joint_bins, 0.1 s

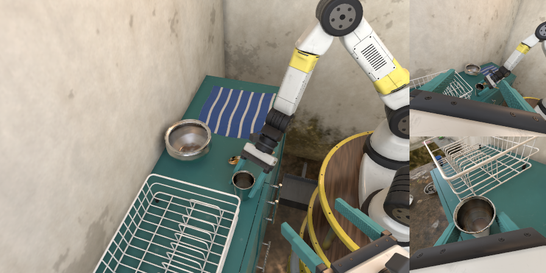R joints -4 38 12 130 119 28 5, 531 132 58, 29 71 -64, 93 -38 0, 72. L joints -15 -21 -77 111 45 91 62, 328 390 431, 69 -67 -29, -71 -70 -8, 110. Camera 388 698 963, 28 -61 -74, -94 -34 -7

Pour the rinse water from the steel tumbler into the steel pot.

128 128 128 128 128 128 129 95 128 128 128 128 128 128 128 255
